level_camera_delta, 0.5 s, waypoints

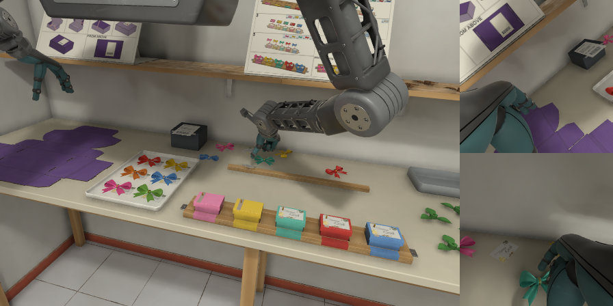R 126 430 955, -26 95 19, 60 1 80, 43, tips 15 7 119, 15 87 120, 6 44 74, -10 40 66. L -545 227 900, 1 100 1, -39 1 -92, 96, tips 15 12 123, 21 -106 124, 4 -106 125, -13 -107 122. Base. Camera 476, 2 41 91, 100 -5 0

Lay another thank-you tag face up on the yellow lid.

R482520613502514501499t500500500i500499500m500500500r500501499 L500500500500500500500 B500500500
